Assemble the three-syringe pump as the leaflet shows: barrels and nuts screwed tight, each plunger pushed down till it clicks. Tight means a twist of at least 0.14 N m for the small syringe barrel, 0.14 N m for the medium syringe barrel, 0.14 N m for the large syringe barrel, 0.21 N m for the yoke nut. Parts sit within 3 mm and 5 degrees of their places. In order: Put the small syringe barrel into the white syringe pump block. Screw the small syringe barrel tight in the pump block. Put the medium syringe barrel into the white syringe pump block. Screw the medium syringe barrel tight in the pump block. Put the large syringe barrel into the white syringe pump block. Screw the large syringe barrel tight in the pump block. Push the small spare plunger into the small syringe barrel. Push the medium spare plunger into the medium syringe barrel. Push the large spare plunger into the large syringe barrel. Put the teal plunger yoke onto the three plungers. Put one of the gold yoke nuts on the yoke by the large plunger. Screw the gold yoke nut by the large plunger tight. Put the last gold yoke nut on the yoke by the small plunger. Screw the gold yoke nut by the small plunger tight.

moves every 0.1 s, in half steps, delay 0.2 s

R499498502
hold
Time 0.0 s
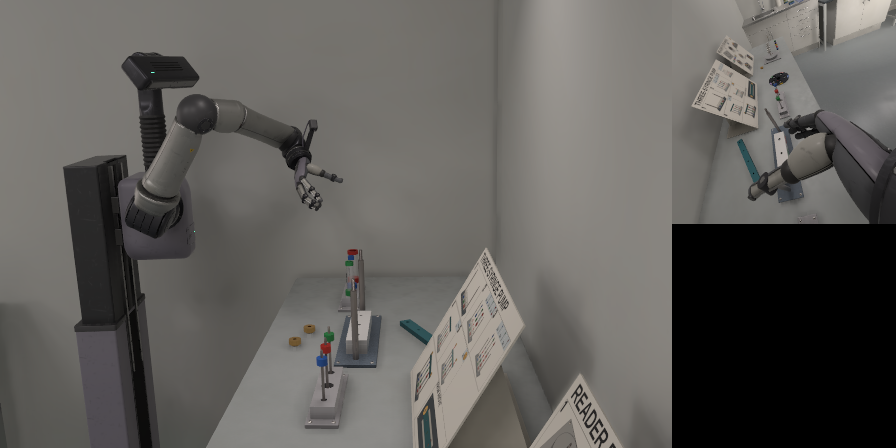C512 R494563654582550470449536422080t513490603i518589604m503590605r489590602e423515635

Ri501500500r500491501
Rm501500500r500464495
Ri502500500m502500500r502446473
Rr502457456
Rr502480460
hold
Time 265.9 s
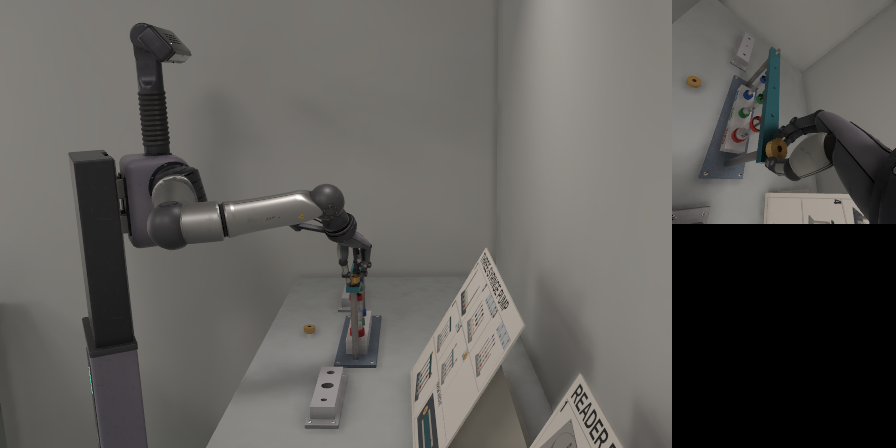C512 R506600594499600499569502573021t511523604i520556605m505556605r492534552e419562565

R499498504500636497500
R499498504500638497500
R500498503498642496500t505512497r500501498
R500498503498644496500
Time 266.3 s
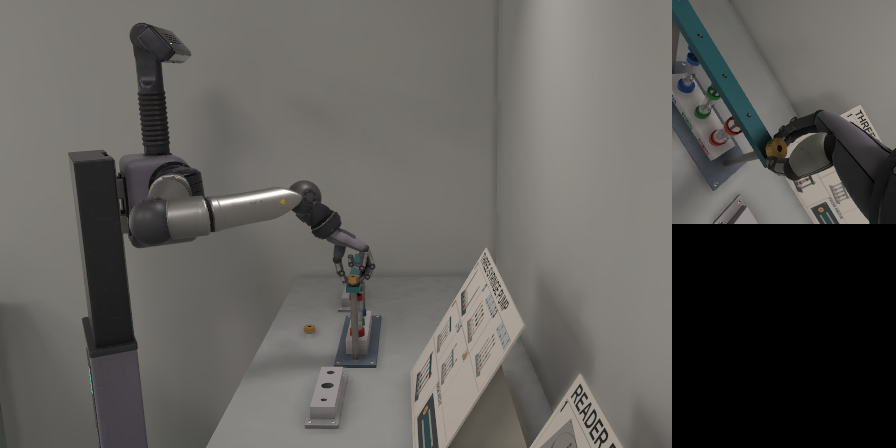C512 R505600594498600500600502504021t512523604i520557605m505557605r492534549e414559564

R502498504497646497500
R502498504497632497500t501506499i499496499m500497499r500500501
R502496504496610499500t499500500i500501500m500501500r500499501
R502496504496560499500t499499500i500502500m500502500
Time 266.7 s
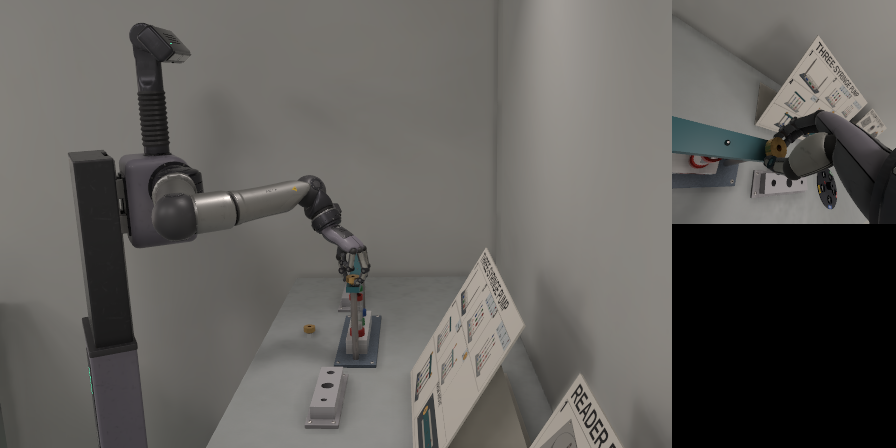C512 R505600594499600501572502431021t514522604i520557605m505556605r492535548e426558566

R500498503497506500500t500498500i500503500m500503500
R499498502500448500500t500498500i500503500m500503500
R497498500500402500500e417500471
R497498500500374500500t500498500m500501500r500500501
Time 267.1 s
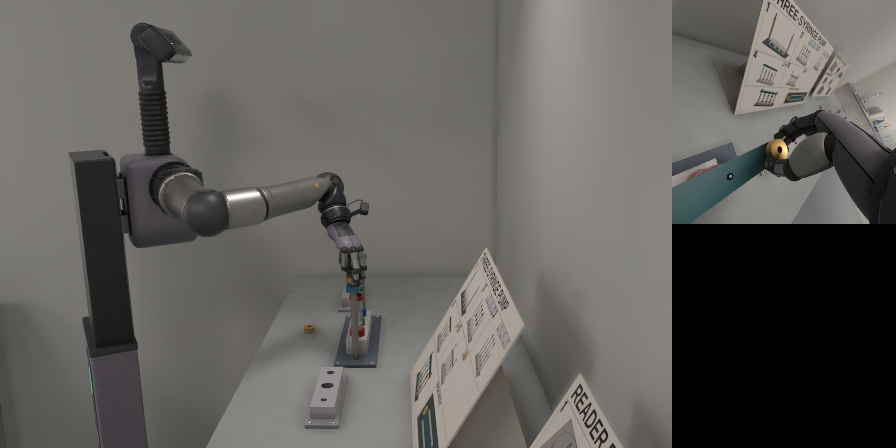C512 R506600594500600500537500407026t512520605i520559605m505558605r492534549e437558569

R497496500498360499500r500500504
R499496502500358497500r500500504
R500496503500360497500r500500504
R502496501500362497500r500500503
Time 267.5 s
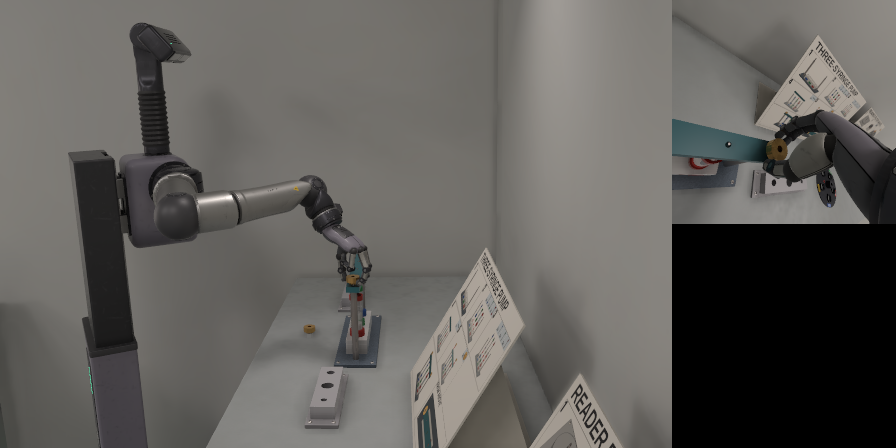C512 R505600594499600500584501446029t512518605i520561605m505560605r492534550e422558565

R503494500501366496500
R503494500503366497500r500500502
R502494501503364497500
R502496504503358497500
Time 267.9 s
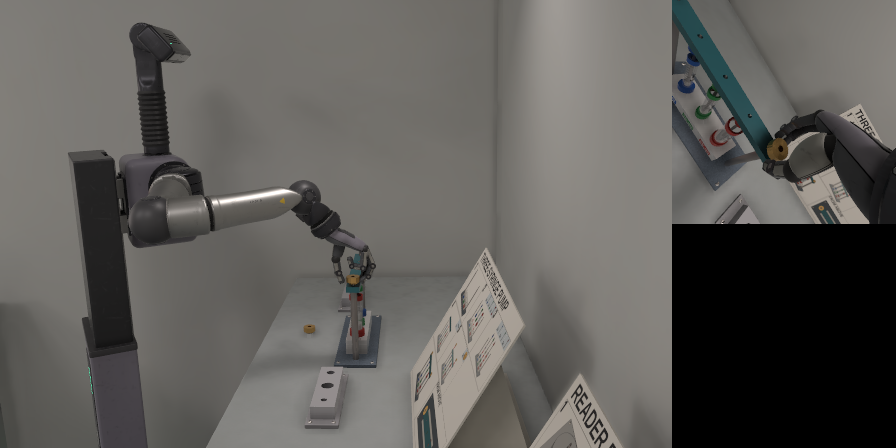C512 R505600594498600500598502522030t512518605i520561605m505560605r492533554e413559564

R502496504503356497500
R500496506503354497500
R500496506501354498500
R500496506501362498500t501506500i500495500m500496500
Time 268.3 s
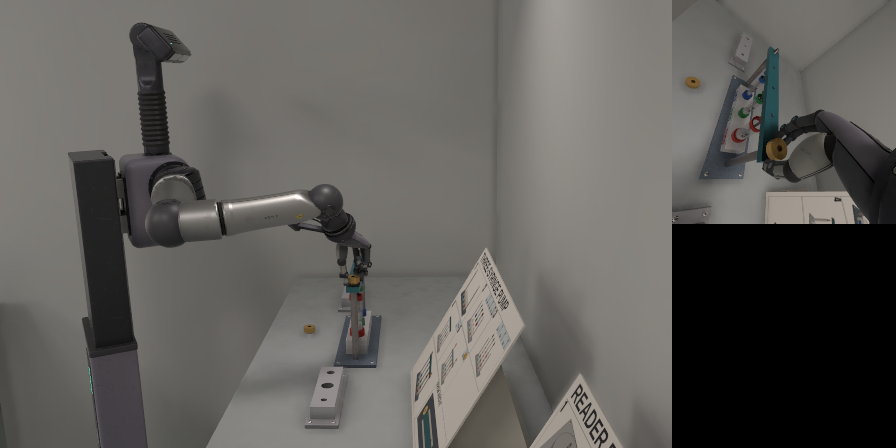C512 R505600594499600500554501584030t512518605i520561605m505560605r492533556e423561565

R502496504501384498500
R500496503501424498500t500506500i500495500m500496500
R499498502500480500500t500500499i499495500m500496500
R496498502500536500500t499504499i499498500m500499500
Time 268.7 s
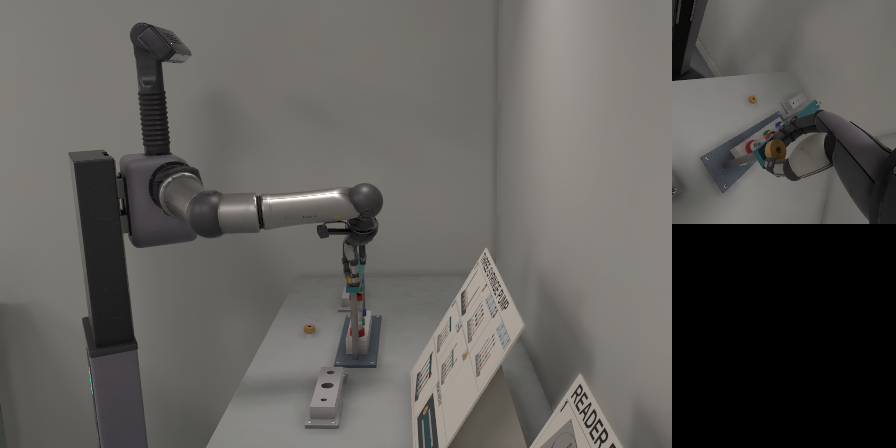C512 R506600594500600500478500598024t513521605i520557605m505558605r492534556e440558571

R497498500498586499500t500509498i499496499m500498499r500500499
R497498500500620500500t501515496i499495498m500496498r500500497
R499498502500636500500t502515496i499494498
R499498502500642500500i499493498m500494498e390512471
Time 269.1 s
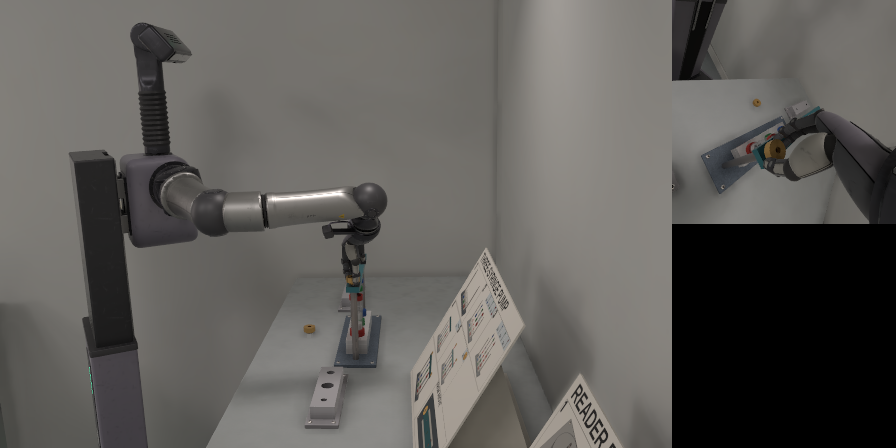C512 R506600594500600500484500599022t512521605i520556606m505556605r492534555e439558570

R500498503500644500500r500500498
R500498503501642498500t503513497r500500498
R500498503503638497500r500500498
R500498503503634497500
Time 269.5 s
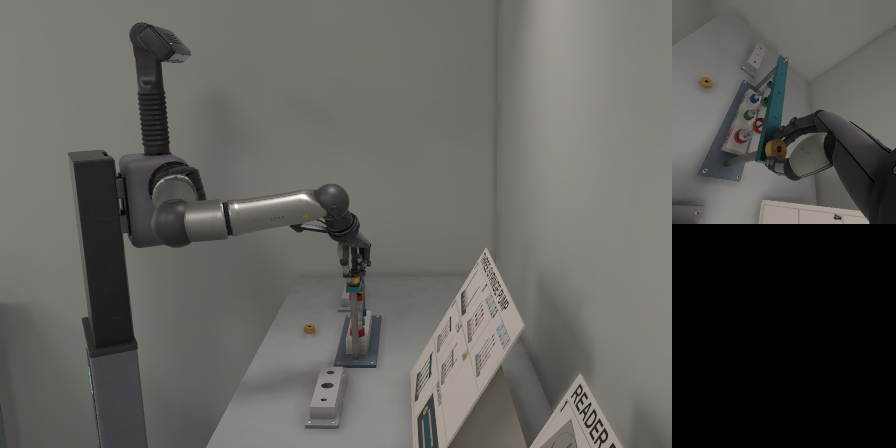C512 R505600594499600499559502581021t512523604i520556605m506557605r492534552e421561565

R499498504501634498500r500500498
R500498503501636498500
R500498503500640497500
R500498503500644497500i498492498m499493498r500501498
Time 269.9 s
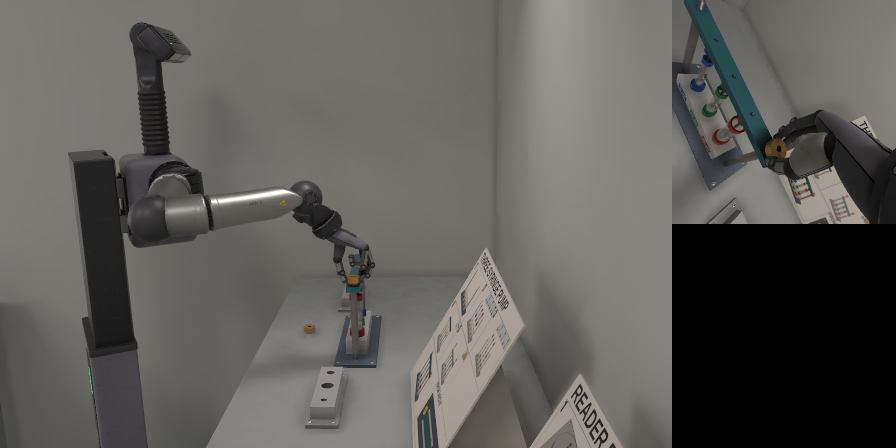C512 R505600594499600500599501516021t512523604i520556605m506557605r492534550e413558564

R502498501498646499500
R502498501498644499500t502509498i499494499m500495499
R502498501497624500500t501503499i500498499m500499499r500499501
R499498502497598500500t499500500i501501500m501501500
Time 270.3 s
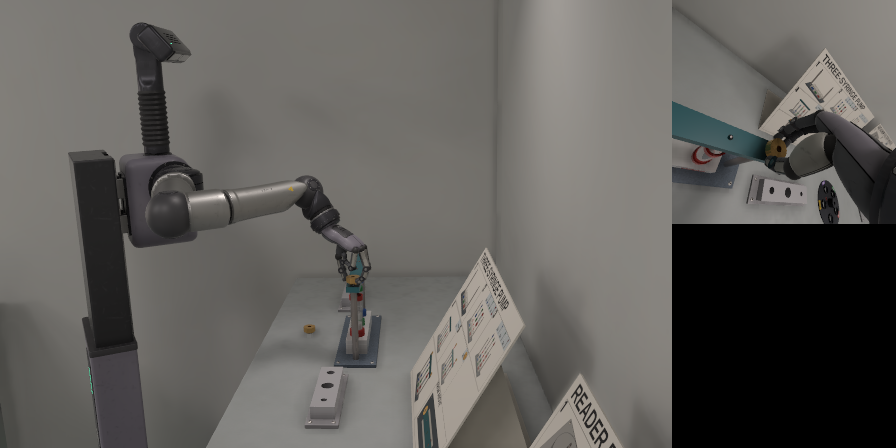C512 R505600594499600501580501440021t512523604i520557605m505556605r492534548e423557565

R499498502496562502500t500499500i500503500m500503500
Rt501498500i500504500m500504500
Rt501498500i500504500m500504500
Rt501498500m500501500
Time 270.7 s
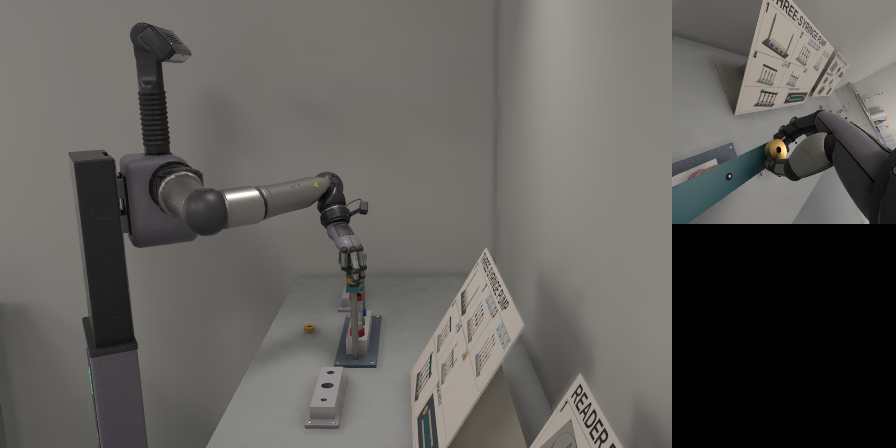C512 R506600594501600501532500405024t511521605i521558605m506558605r492533549e438557570

hold
Rr500500502
R500498503500488500500t500499500r500500504
R499498502500466500500i499499500r500500504
R499498502500434500500m500501500r500500504
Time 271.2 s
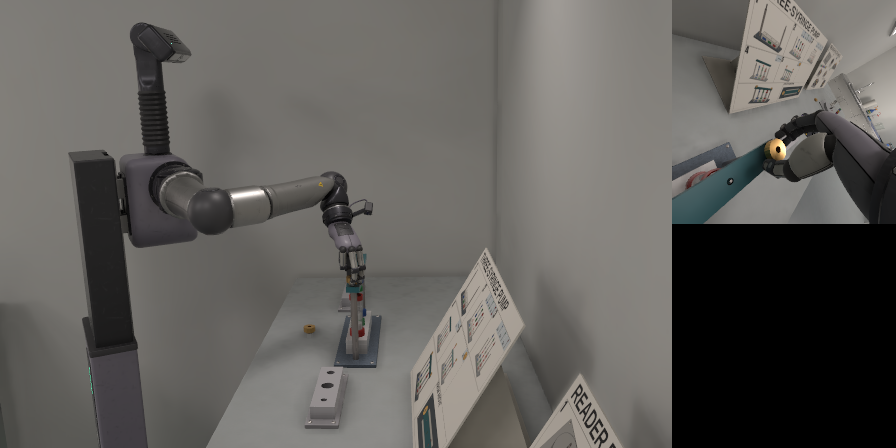C512 R506600594500600500527500404029t512519605i521561605m505560605r492533549e439557570

R497498500500400500500
R499498502500374500500r500500502e393498468
R499498502501362498500
R497498503501358498500
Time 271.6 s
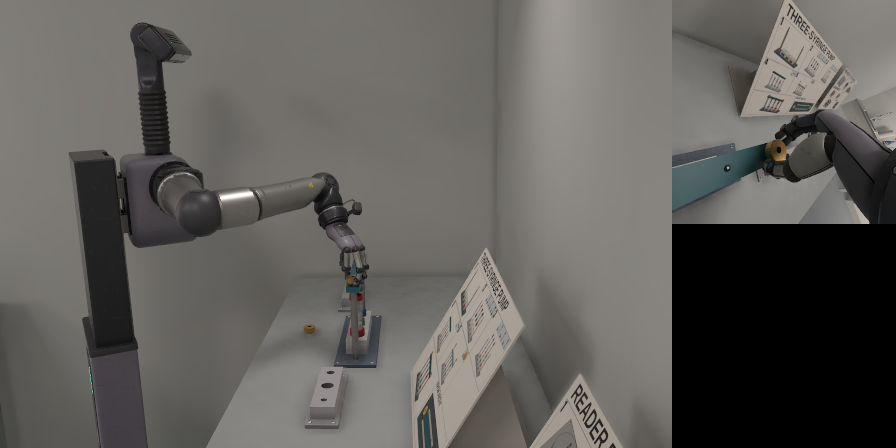C512 R506600594499600500556500417030t512518605i520561605m505561605r492533554e432557567

R499498502501360498500
R499498502501362498500
R503496500501366496500
R503496500501366496500
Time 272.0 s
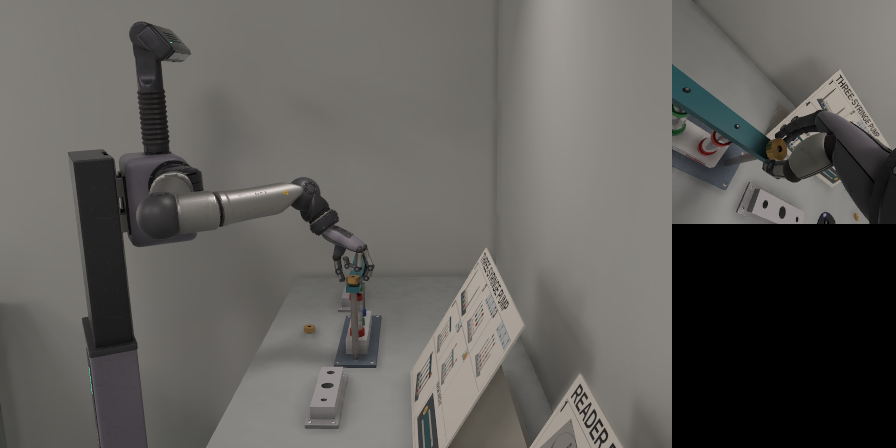C512 R505600594498600500598502482030t512518605i520560605m505561605r492533555e416557564

R504496501501364496500
R503498503503358497500
R502498504503356497500
R500496506503354497500
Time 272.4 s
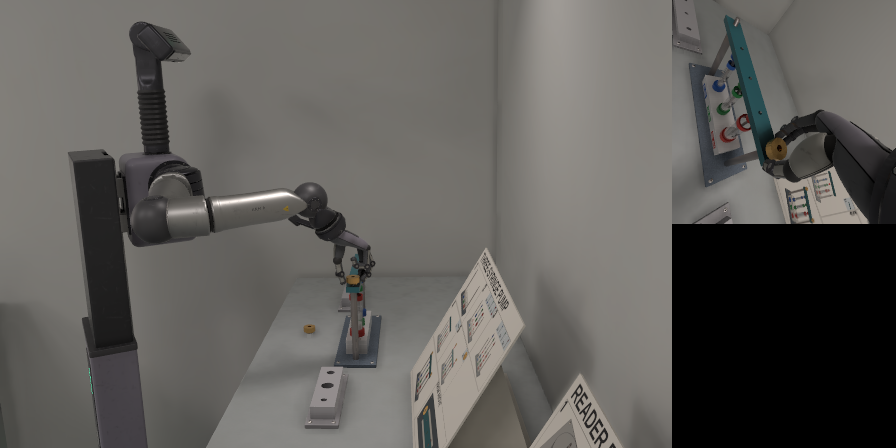C512 R505600594499600499584502555030t512518605i520560605m505561605r492533555e415559564

R500494506501354498500
R500496506501360498500t501506500i500495500m500495500
R500496503501382498500
R500498503503418500500t500506500i500495500m500495500
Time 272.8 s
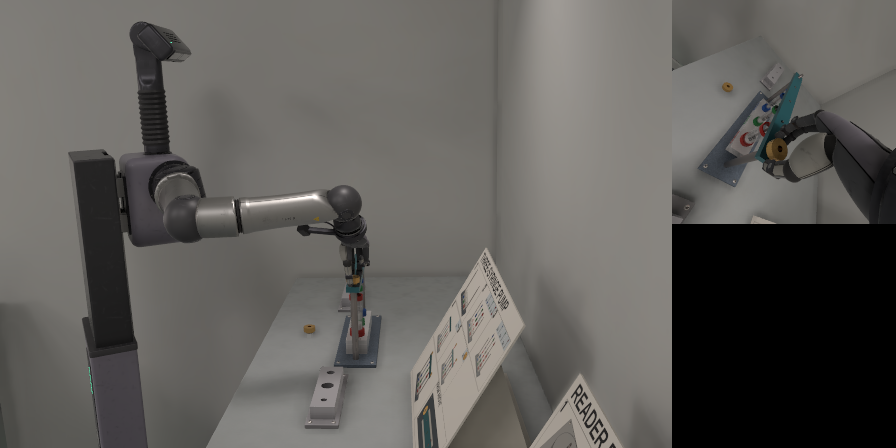C512 R505600594500600499517501599030t512518605i520560605m505561605r492533555e431559567

R499498502500474500500t499500500i500499500m500495500
R497498503500530500500t500504499i500497500m500499500
R497498500497584500500t500509498i500495499m500498499r500501499
R497498500500618500500t501513496i499494498m500497498r500500497
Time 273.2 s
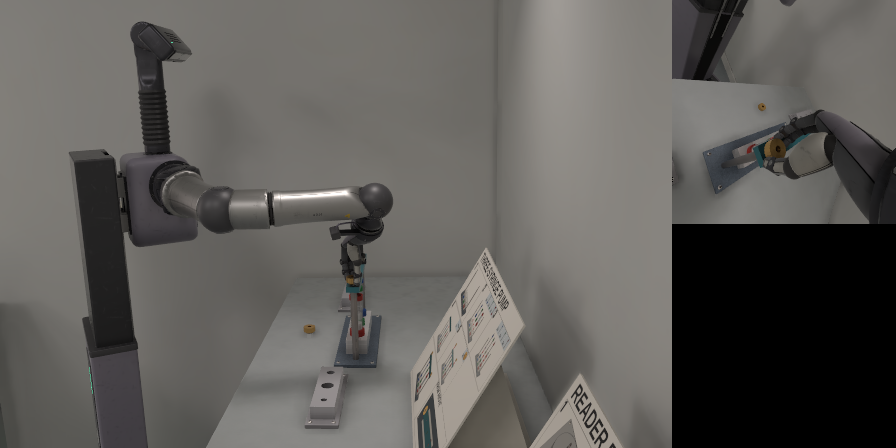C512 R506600594500600501465499594023t513521605i520557606m505556605r492533555e443557572

R497498500500636500500t502512497i499495498
R497498503501642498500t503511497i499494498m500496498r500500498
R497498503501644498500t504512497m500495498r500500498e398500478
R497498503501644498500t504513496i499493498m499494498r500500498
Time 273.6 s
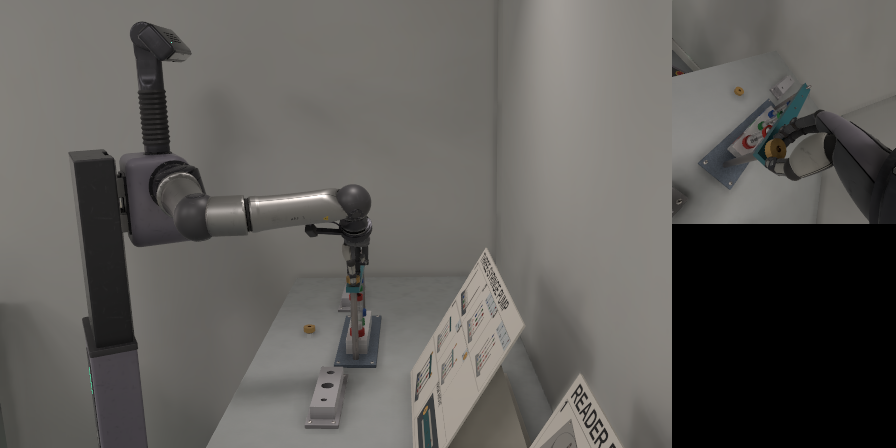C512 R506600594500600499520501598021t511522604i520557605m505557605r492533553e431560567

R497496503501640498500r500500498
R499496504500634497500r500500498
R499498504500632497500t504512497i499492498r500500498
R499498504500632497500e514496499
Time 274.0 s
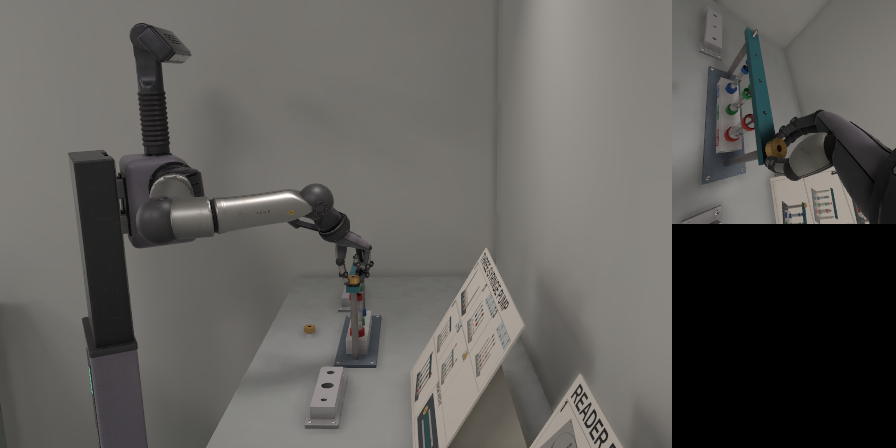C512 R505600594499600499585502552021t512523604i520557605m505557605r492534550e415559564

R500498506500636497500
R502496504498640496500r500501499
R502496504497644497500
R502496504497644497500t503510498i499493499m500495499
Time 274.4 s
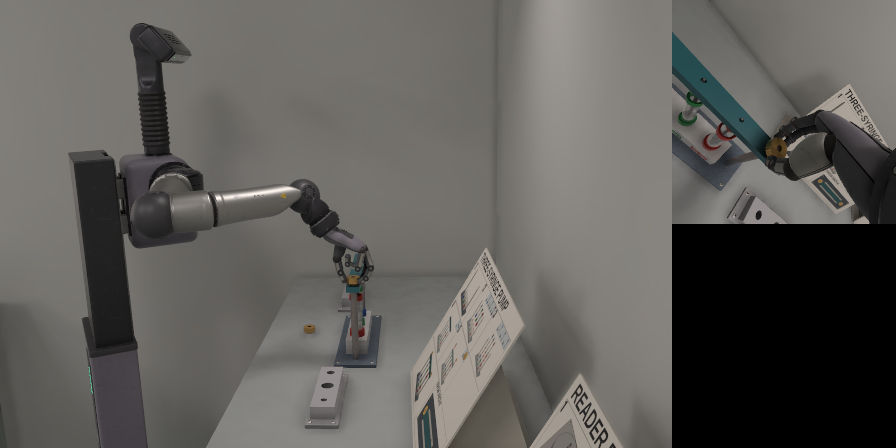C512 R505600594498600501598502480021t512523604i520557605m505557605r492534549e416557564

R502496504497628497500t501504499i499497499m500498499
R500496503496602499500t499500500i500501500m500501500r500499501
R500496503496550499500t500499500i500503500m500503500
R500498503497494500500t501498500i500504500m500504500
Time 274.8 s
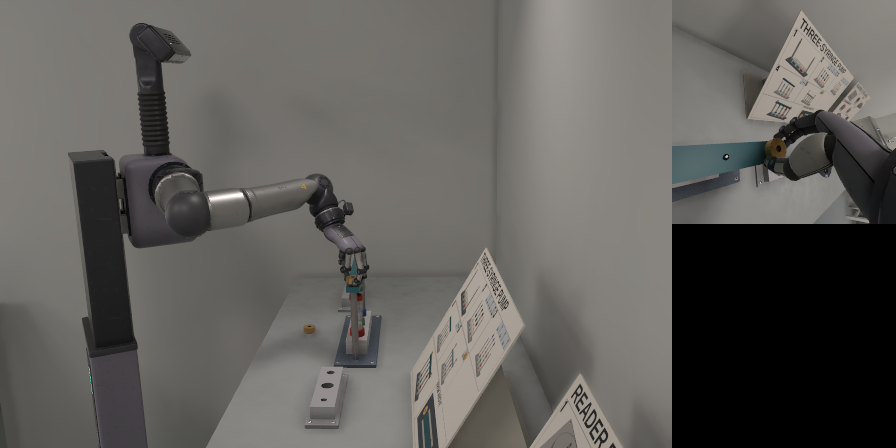C512 R505600594499600501555502416022t512522604i520557605m505556605r492535548e432557567

R499498502498436499500
R497500500500394500500m500501500
R497498500500370500500t500499500r500500501e391498470
R499498502500360500500t500499500r500500503
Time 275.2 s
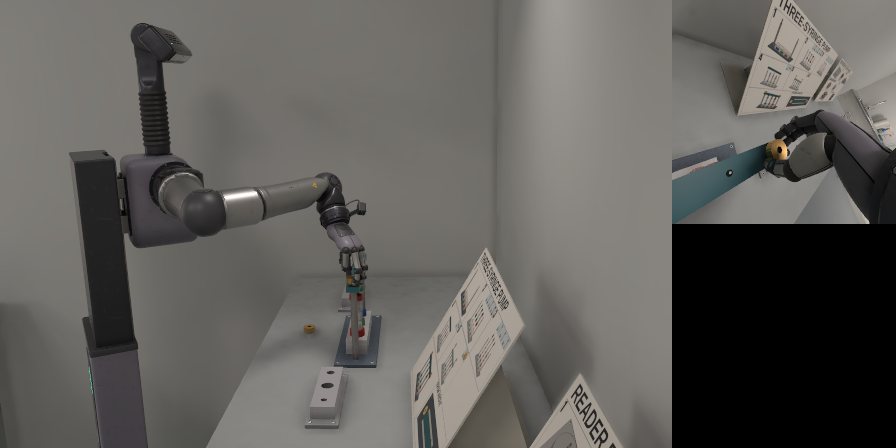C512 R506600594500600500547500412028t512520604i520560605m505560605r492534549e434557568

R499496502500360497500r500500504
R500496503500364497500t500499500m501501500r500500504
R502496501501368496500r500500503
R502496501503370497500r500500502
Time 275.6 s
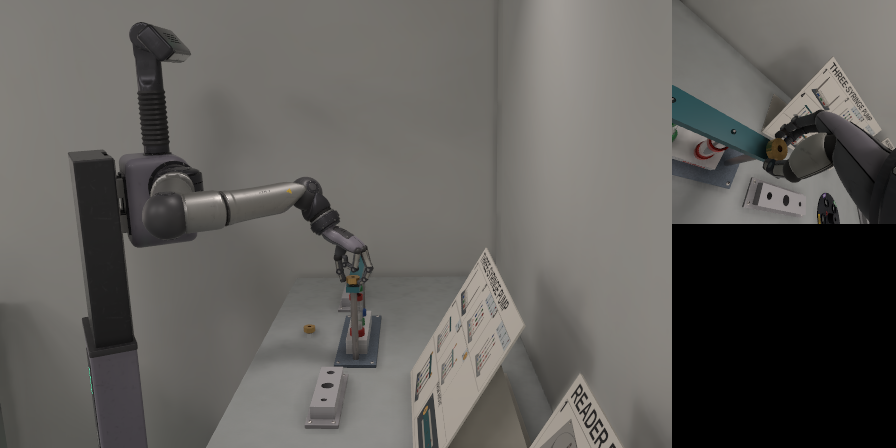C512 R505600594498600500595502468029t512519604i520561605m505560605r492533551e418557564

R503498500503368497500r500500502
R502498501501362496500
R503496503501358496500
R502496504503354497500
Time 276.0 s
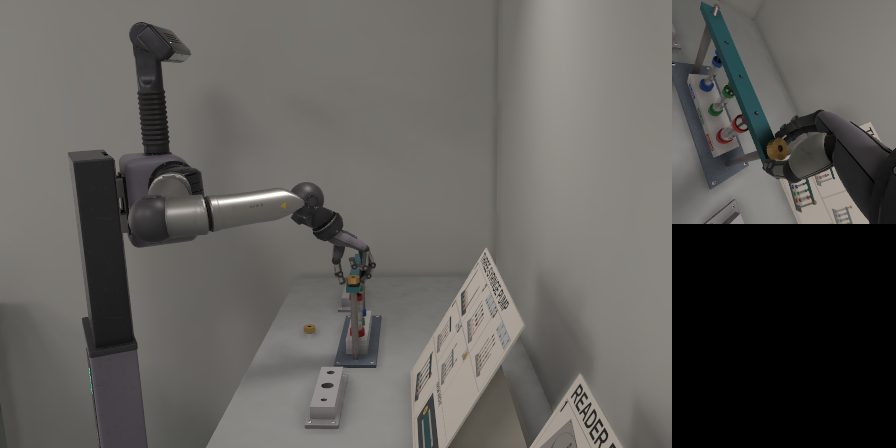C512 R505600594498600500591502541030t512518604i520561605m505561605r492533555e414559564

R500496506501354498500
R500496506501354498500
R500496506501366498500t500505500i500495500m500496500
R500496503501386498500
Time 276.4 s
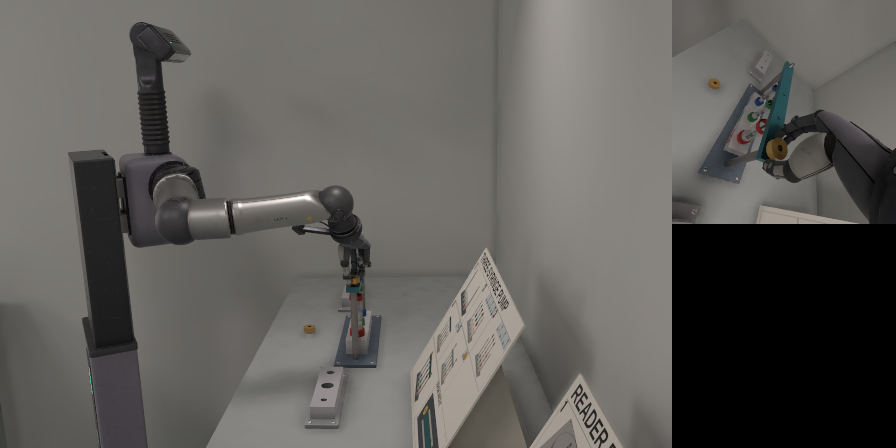C512 R505600594499600499533501594030t512518604i520561605m506561605r492533555e427560566

R500496503501428498500t500505500i500495500m500496500
R499498502500484500500t500499500i500495500m500496500
R497498503500542500500t500503499i500499500m500499500
R497500500499592502500t500509498i499497499m500498499r500501499
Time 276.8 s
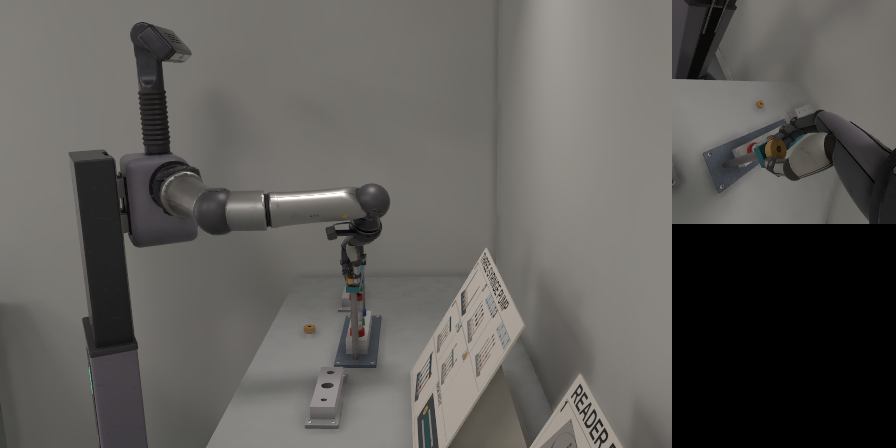C512 R506600594500600500467500594024t513521605i520557605m505558605r492533555e443557572

R497500500500622500500t501514496i499496498m500497498r500500497
R499498502500638500500t502514496i499494498m500496498
R497498503501642498500i499493498m499494498r500500498e390508471
R499498504501644498500t503512497r500500498
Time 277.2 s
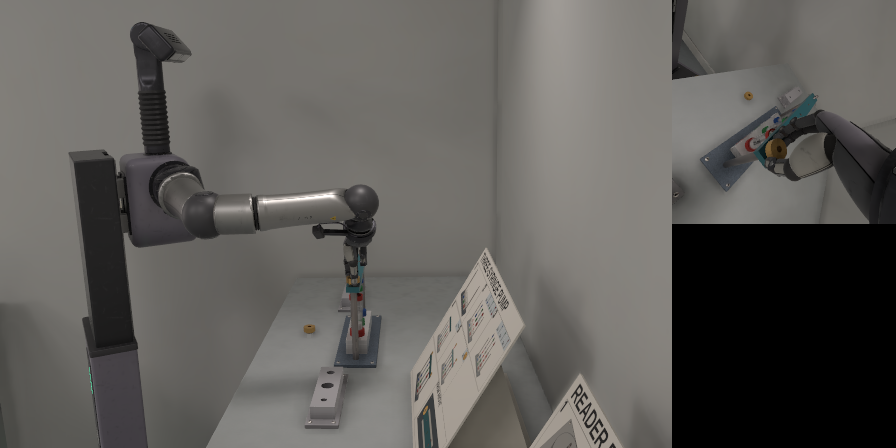C512 R506600594500600499504501600021t512523604i520557605m506557605r492534554e434559568

R499498504501642498500r500500498
R500496503501638498500r500500498
R500498503501634498500
R500498503501632498500r500500498e491492498
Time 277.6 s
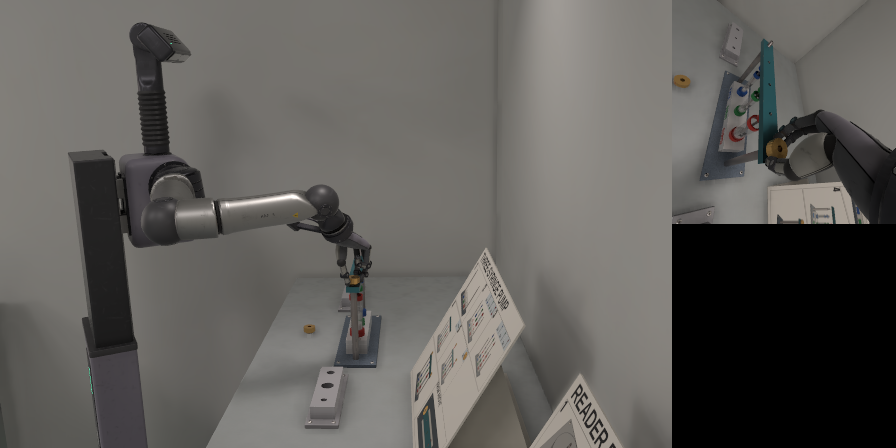C512 R505601594499600499576502565021t512523604i520556605m505557604r492534551e417559564

R500498503500632497500
R500498503500636497500
R502498501500642497500r500501498
R502498501500646497500
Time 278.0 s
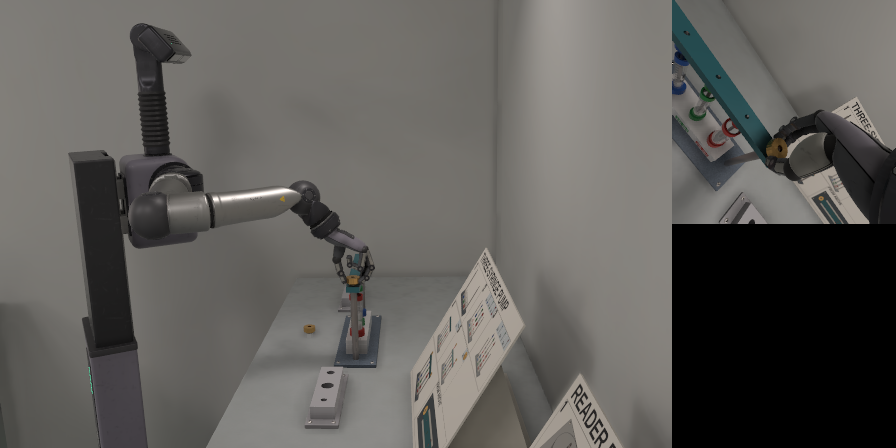C512 R505601594498600500600502496020t512524604i521557605m505557605r492534549e414557564

R502498501498642499500t502509498i499494499m500496499
R502498501497624500500t500503500i500498500m500499500r500499501
R502498501497598500500t500499500i500501500m500501500
R499498502496562502500t500499500i500503500m500503500
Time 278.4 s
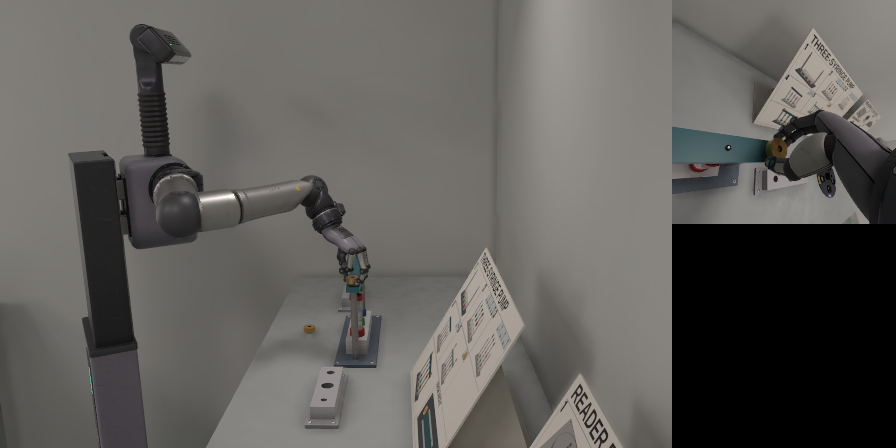C512 R505600594500600501566501425021t512523604i520556605m505556605r492535547e428557566

Rt501498500i500504500m500503500
hold
R499498502i500501500
R499498502500500500500
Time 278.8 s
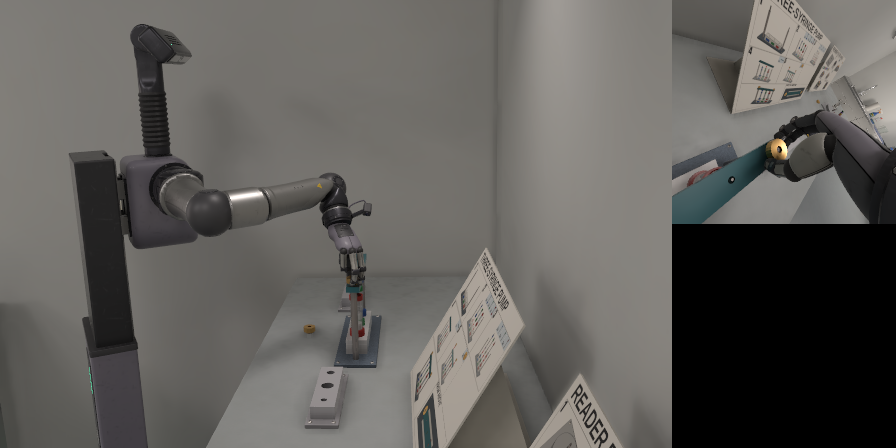C512 R506600594500600500529500404026t511520604i521559605m505559605r492534549e439558570

hold
R500498503500488500500
R500498503500466500500
R499498502500434500500
R497500500500400500500t500499500r500500503e413494469
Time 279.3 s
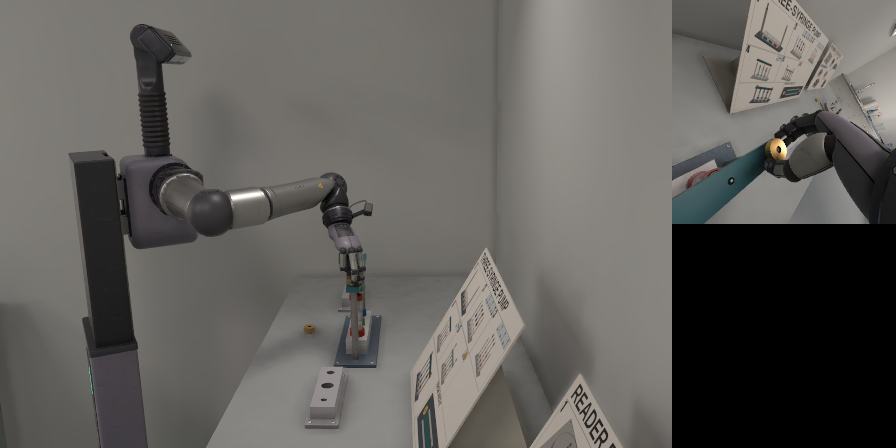C512 R506600594500600500529500404028t512519604i521560605m505560605r492534549e439558570

R497498500500374500500t501499500i499500500r500500504
R497498503500362500500m501501500r500500504
R497498503501360498500r500500503
R500498503501362498500t500499500r500500503
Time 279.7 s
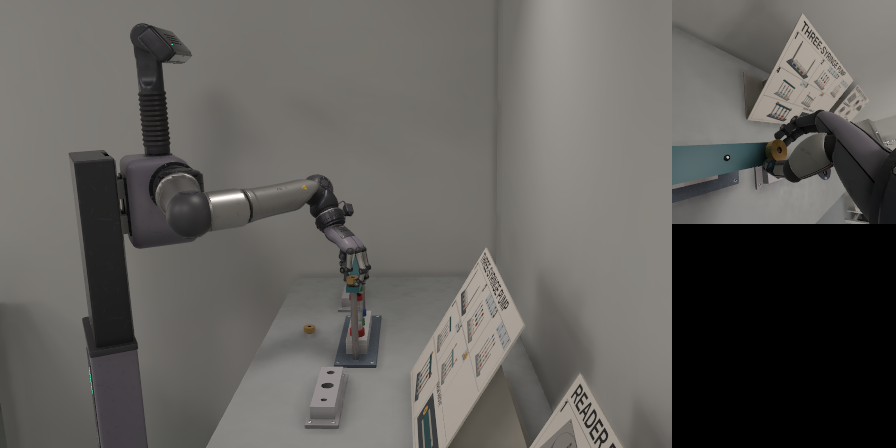C512 R506600594499600500570501429028t512519604i520560605m505560605r492533551e427557566

R502496501503366497500
R503496500501368496500i500501500
R503496500501368496500
R503496500501364496500
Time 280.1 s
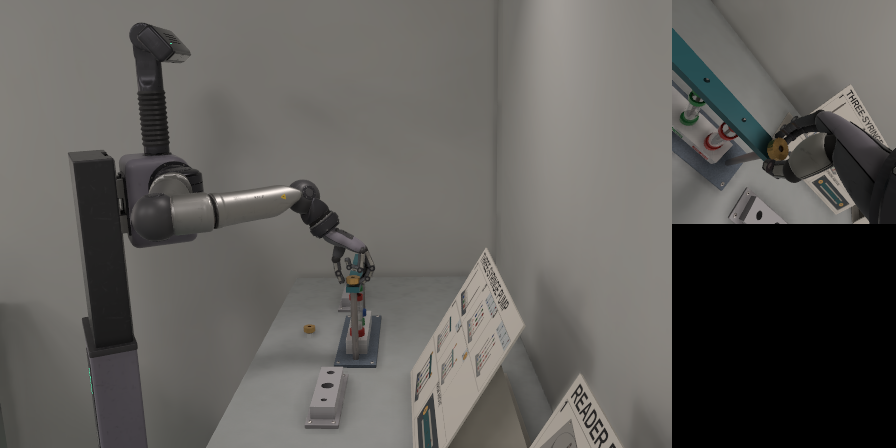C512 R505601594498600500600502500030t513518605i520560605m506561605r492533555e414558564

R503496503503360497500
R502496504503356497500
R500496506503354497500
R500496506501354498500
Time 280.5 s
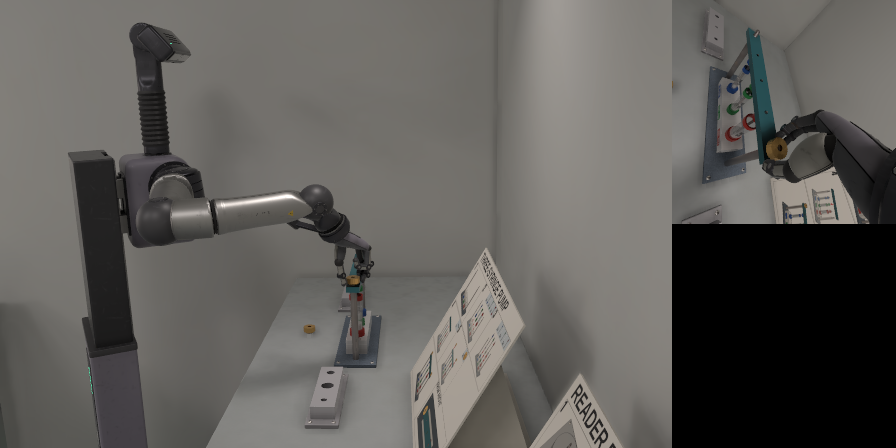C512 R505601594499600499572501569030t512518605i520561605m506561605r492533555e418560565

R499496504501360498500t500505500i500495500m500496500
R500494503501380498500
R500496503501412498500t500505500i500495500m500496500
R499496502500468500500t500499500i500495500m500496500
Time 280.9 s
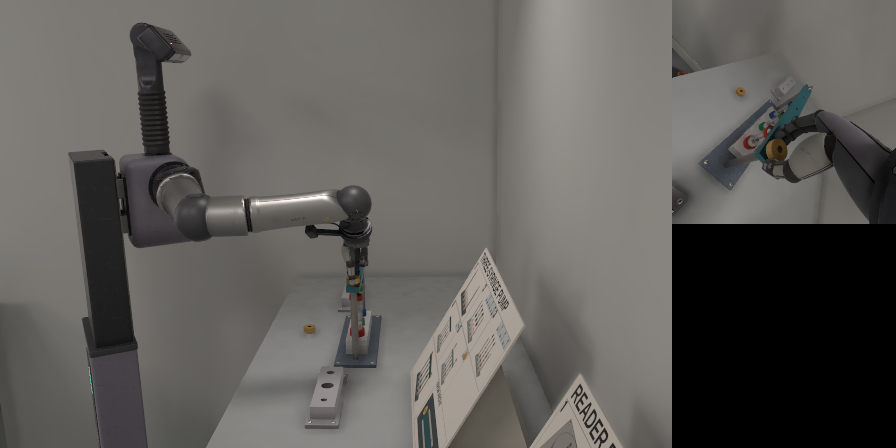C512 R506600594500600500499500600029t513519605i520560605m506560605r492533555e436559569

R497498503500524500500t500499500i500499500m500495500
R497500500499578502500t500503499i500498499m499500500
R497500500500614500500t501510498i499497499m500499499r500501499
R497500500500636500500t502514497i499495499m500497498r500500498
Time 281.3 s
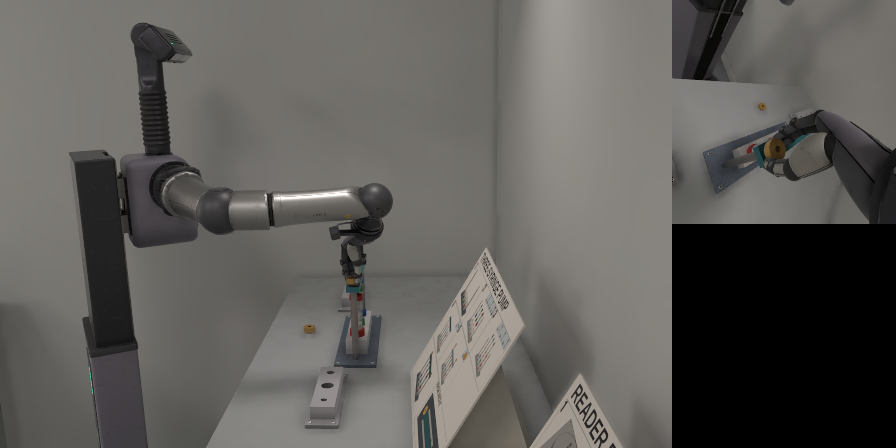C512 R506600594500600500469500595024t513519605i520557606m506556605r492533555e442558572

R499498502501642498500t502514497i499494499m500494498r500500497e383510467
R499498502501644498500i499493498
R500498503501642498500r500500498
R500496503501640498500m500493498r500500498
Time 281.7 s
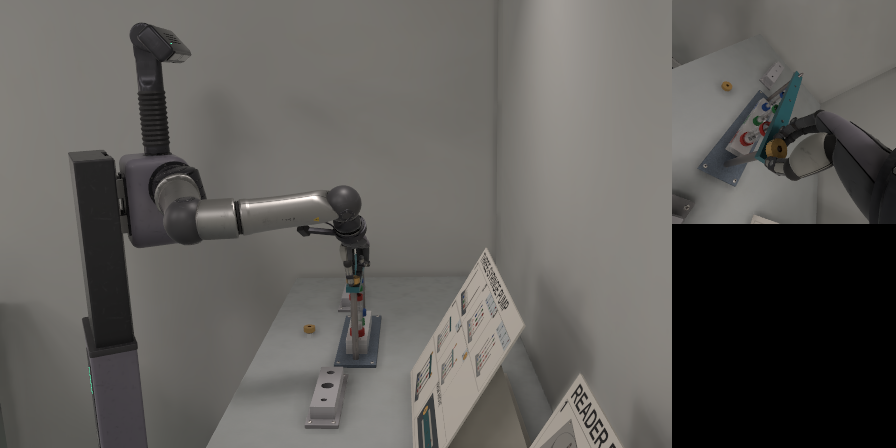C512 R506601594500600499538501593021t512523604i520556606m505557605r492534553e426561566

R500498503501636498500r500500498
R500498503501632498500
R500498503500632497500r500500498
R500498503500634497500e541504501
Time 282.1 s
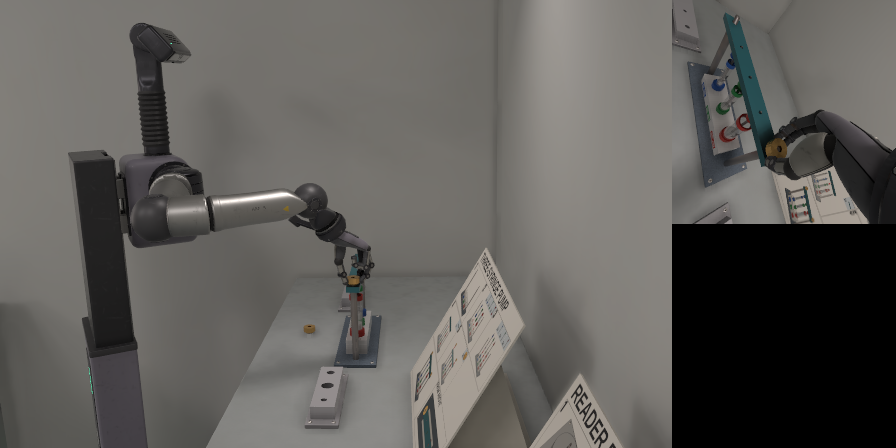C512 R505601594499600499593501537021t512523604i520556605m505557605r492534551e414558564

R500498503500640497500
R502498501500644497500r500501499
R502498501498646499500t502510497r500501499
R502498501497630500500t501505499i499497499m500497499
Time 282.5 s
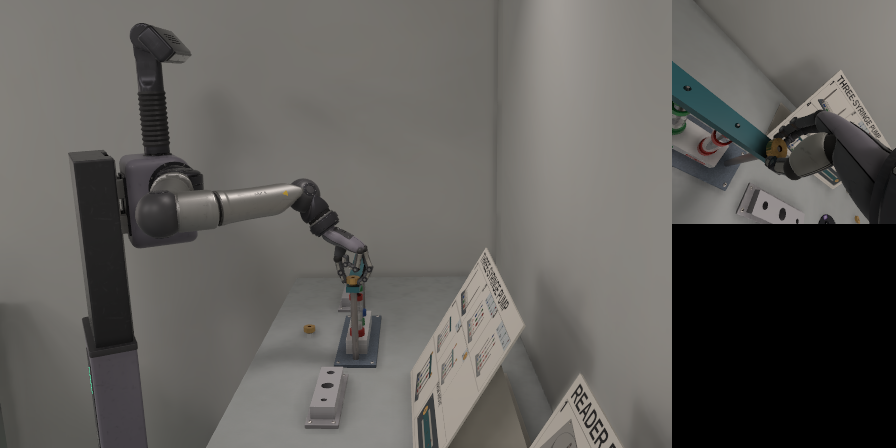C512 R505601594499600500593501464021t512523604i520556605m505557605r492534549e418557564

R499496502497606500500t500501500i500501500m500501500r500499501
R499496502497556500500t500499500i500503500m500502500r500499501
R499498502497500500500t501498500i500504500m500504500
R499498502499442502500t501497500i500504500m500504500
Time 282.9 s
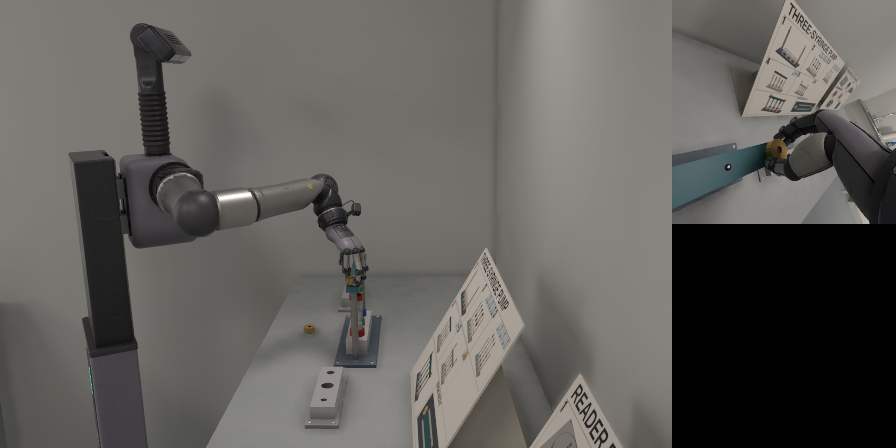C512 R506601594500600501544501410022t511522605i520556605m506557605r492534548e435557568

R497498500500398500500i500502500m500503500
R497498500500372500500m500501500r500500501e393498468
R496498502500360500500r500500504
R497496503500360497500r500500504
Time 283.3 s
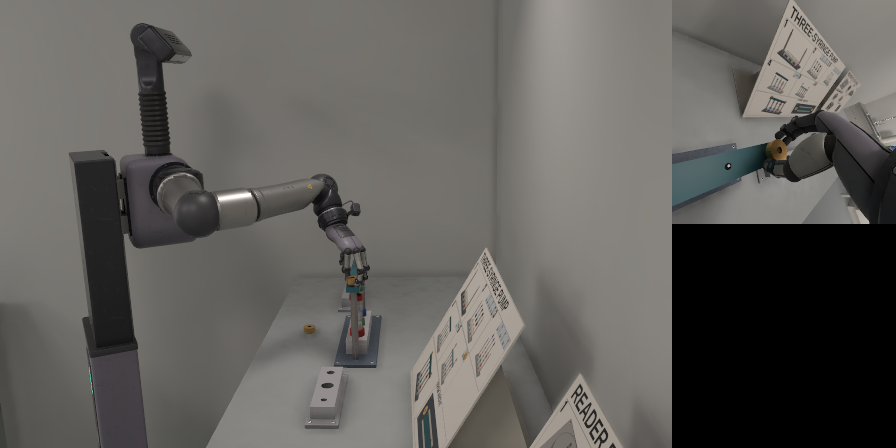C512 R506601594499600500559501419029t512519605i520561605m506561605r492534549e431558567

R500496503500364497500r500500504
R502496501501366496500r500500503
R503496500503368497500
R503496500503368497500
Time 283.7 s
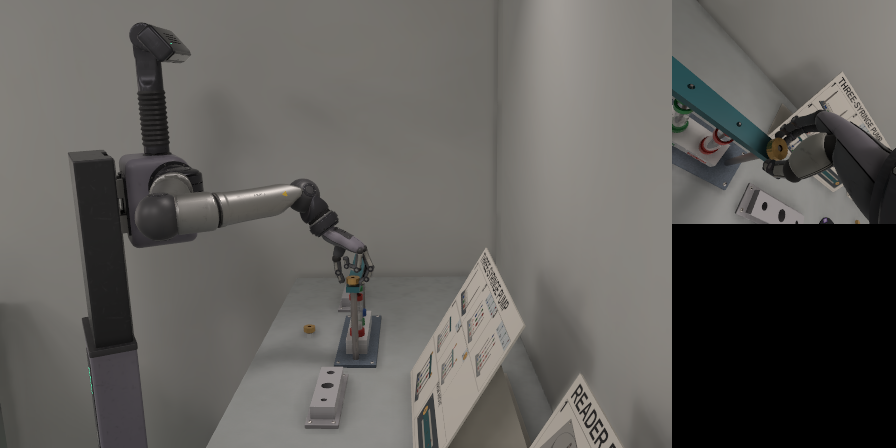C512 R505601594498600500599502485030t512518605i520561605m506561605r492533553e415558564

R503496500501364498500
R503496503501358496500
R502496504503356497500
R500496506503354497500
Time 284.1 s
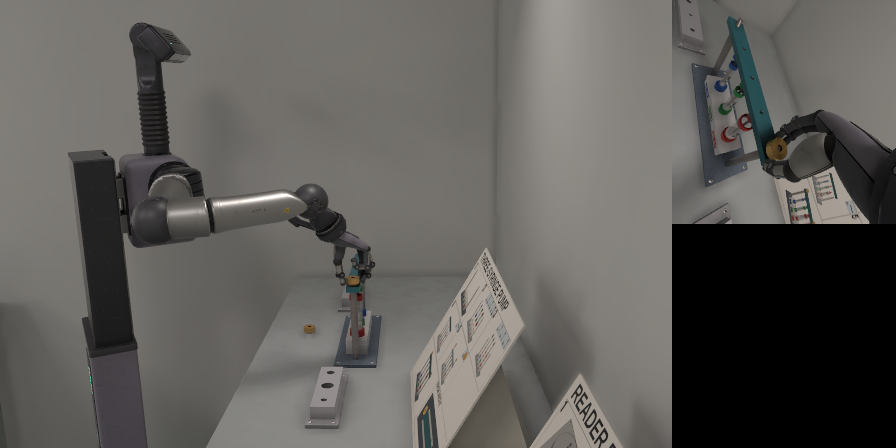C512 R505601594498600500583502556030t512518605i520561605m506561605r492533555e416560564

R500496506501354498500
R500496506501362498500t501506500i500496500m500495500
R500496506501384498500
R500496503501424498500t500506500i500496500m500495500
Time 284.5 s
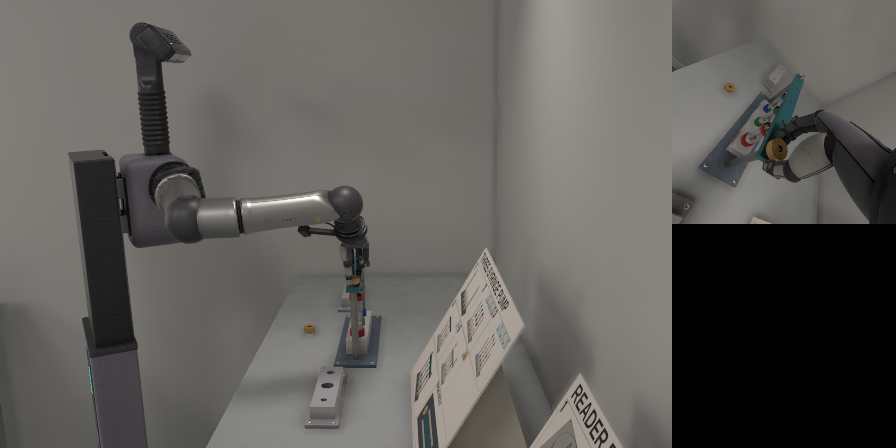C512 R505601594499600499515501599030t512518605i520561605m506561605r492533555e432559567

R499498502500480500500t500500499i500495500m500494500
R497498500500536500500i499500500m500497500
R496500502499586502500t500507499i499498500m500498499
R497500500500620500500t501513498i499497499m499497498r500501498
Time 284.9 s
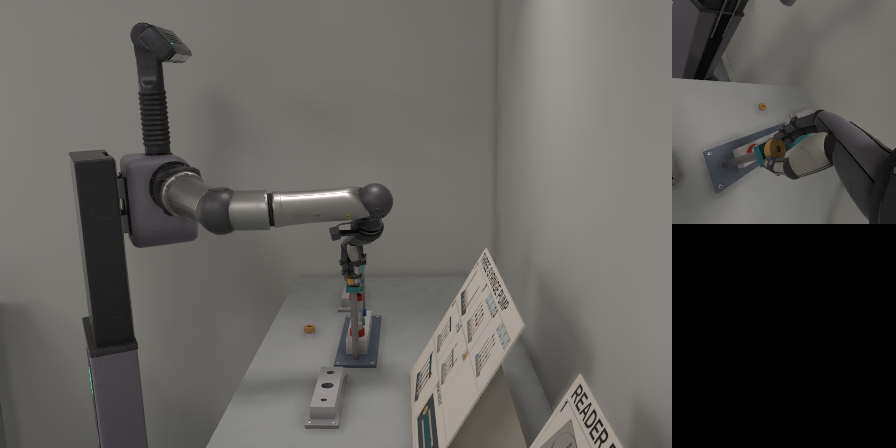C512 R506600594500600500465500594023t513521605i520557605m506556606r492533555e443557572

R497500500500638500500t502516496i500494498m499494497r500500497
R499498502501644498500e389510470
R497498503501644498500t503514496i499493498m500492497r500500498
R497498503501644498500r500500498
